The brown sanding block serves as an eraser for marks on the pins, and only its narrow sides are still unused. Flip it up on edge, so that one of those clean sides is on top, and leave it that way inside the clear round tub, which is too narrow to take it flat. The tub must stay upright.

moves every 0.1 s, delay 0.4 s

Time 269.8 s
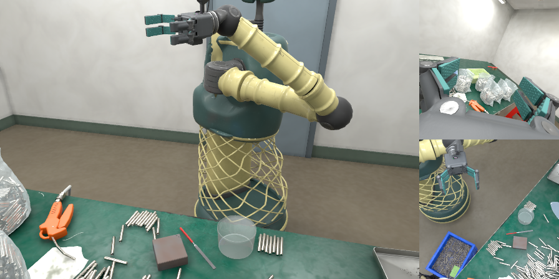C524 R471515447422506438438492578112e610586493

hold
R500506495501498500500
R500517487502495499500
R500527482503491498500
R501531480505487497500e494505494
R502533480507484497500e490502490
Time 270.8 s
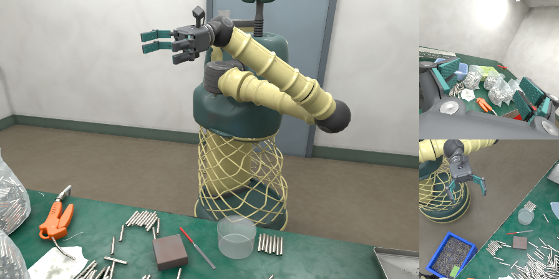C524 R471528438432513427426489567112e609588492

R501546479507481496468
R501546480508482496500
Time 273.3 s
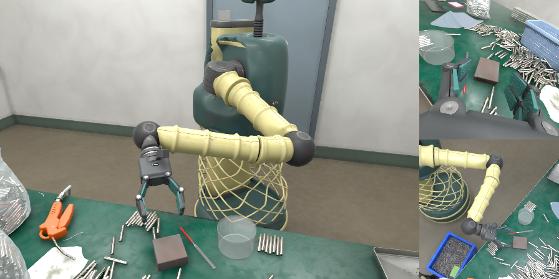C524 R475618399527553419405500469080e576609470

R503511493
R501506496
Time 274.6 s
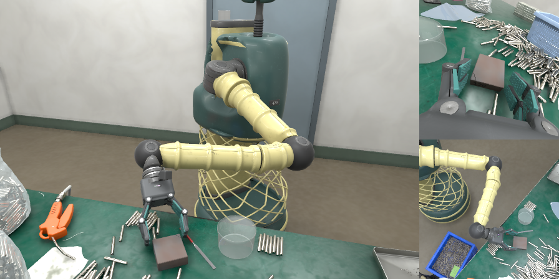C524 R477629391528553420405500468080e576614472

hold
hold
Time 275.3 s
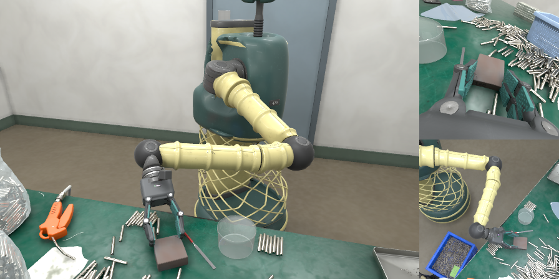C524 R477629391528553420405500468059e576614472

R515475497518500506500e507475497
R516476498518500506500e513458497
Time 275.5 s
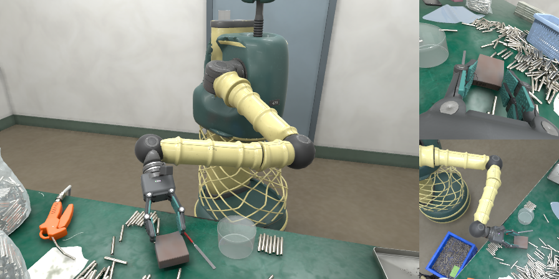C524 R478624391527556422405500468059e576612472

R518476499518500506500e516450499
R520479498518500506500e516451502
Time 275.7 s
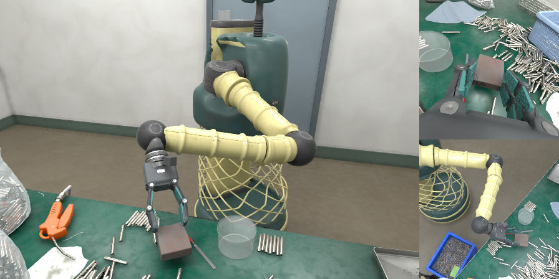C524 R480617391524566429405500468059e577609471

R522481497518500506500e515451504
R522483497518500506500
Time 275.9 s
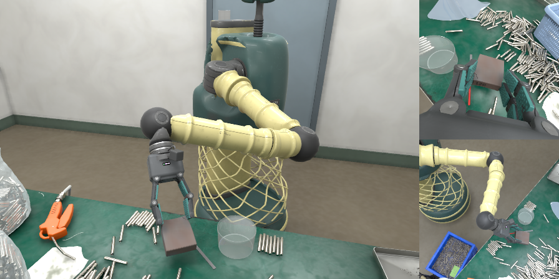C524 R484612390521576439405500468059e578604470

R524484498518500507500
R524488497518500507500
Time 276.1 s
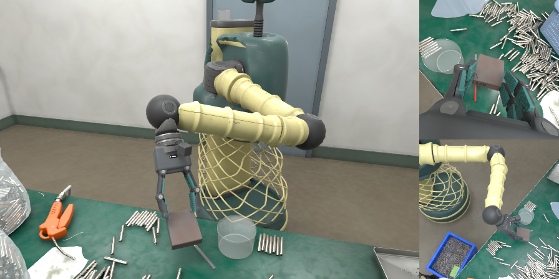C524 R489607390517586452405500468059e583588470

R524489497518500506500
R523490497518500506500
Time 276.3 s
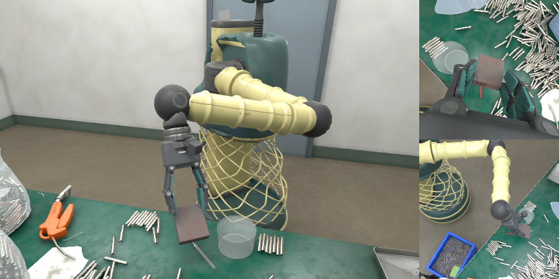C524 R492604389514591461405501468059e584583471

R523492497518500506500
R522495497518500505500
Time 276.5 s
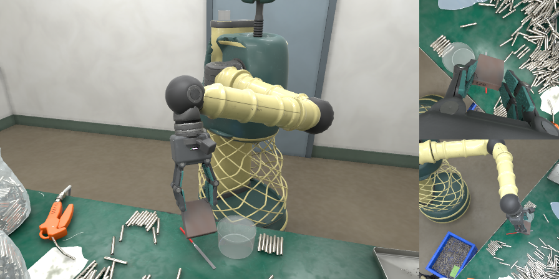C524 R497601389508596474405500468059e586580471

R522496496518500505500
R520498496518500506500
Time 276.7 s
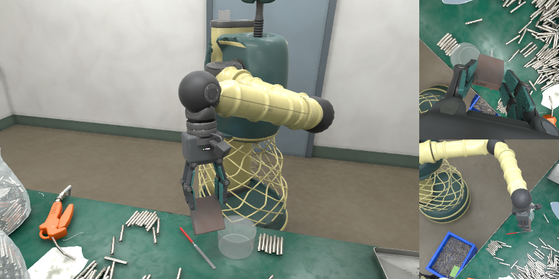C524 R502598388504599487405500468059e586579472

R519500496518499506500
R517502496518500505500
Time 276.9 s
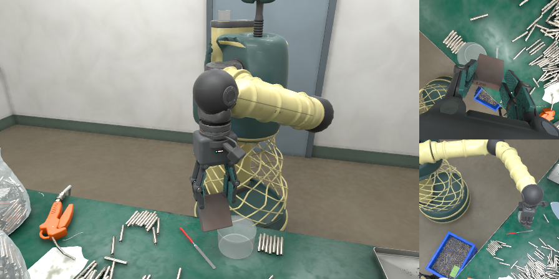C524 R509597387498600505405500468059e584578471

R516501496517500505500e492404504
R514502497515500505500e482392505
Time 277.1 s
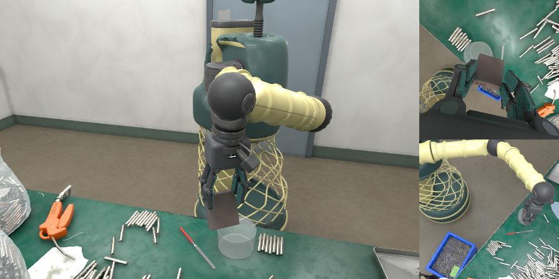C524 R513596386493598519405499468059e582578469

R516502497514498505500e477427500
R516503495511497504500e480465497
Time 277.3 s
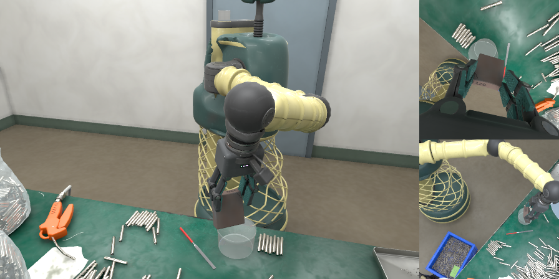C524 R516597385490595529405500468059e582576469

R508505496505499502500e490490497
R501504500e497498499
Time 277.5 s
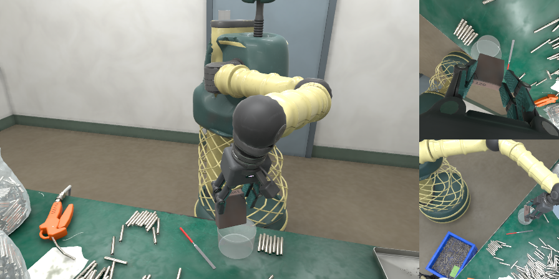C524 R517598385488591540405501470059e580564468

R500501502e500498501
Re500497501
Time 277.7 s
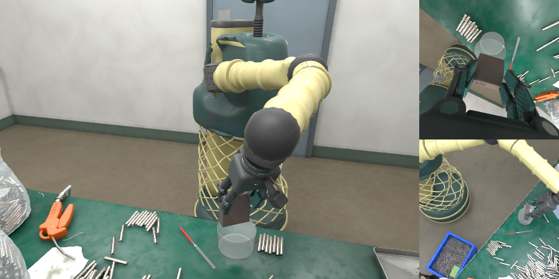C524 R521598384484586549405501468059e575547469

hold
R500500500
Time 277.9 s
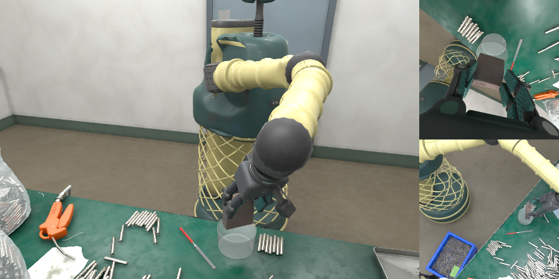C524 R522600383483584551405500468059e573545468

hold
hold
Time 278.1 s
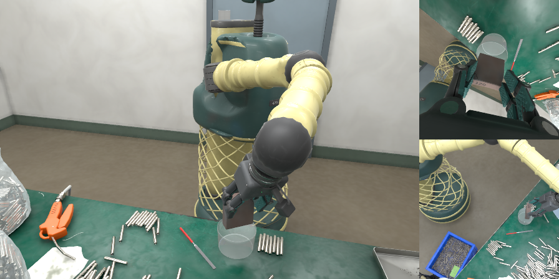C524 R522600384483584551405500468059e573545468

hold
R501507500501500501500
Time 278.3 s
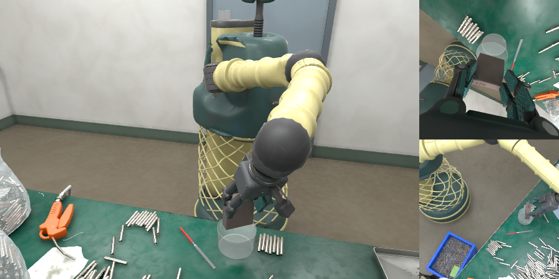C524 R522600384483585551405500468059e572544468

R502516499
R501524499502500501500
R500527500
R500527501
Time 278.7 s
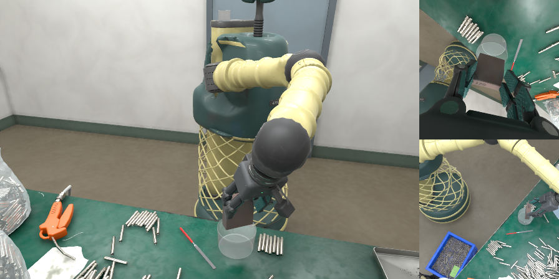C524 R522600384483585551405500468059e572544468

R500524501
R500516500
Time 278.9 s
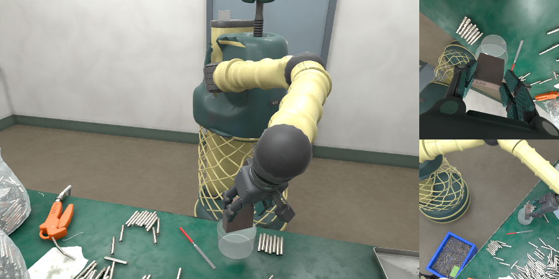C524 R522603383483584552405500468059e572546467

R500510500
hold
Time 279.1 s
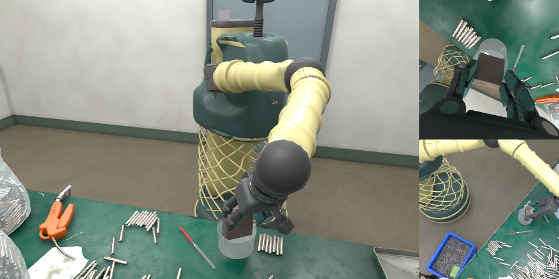C524 R522609383482583553405500468059e572550466

hold
hold
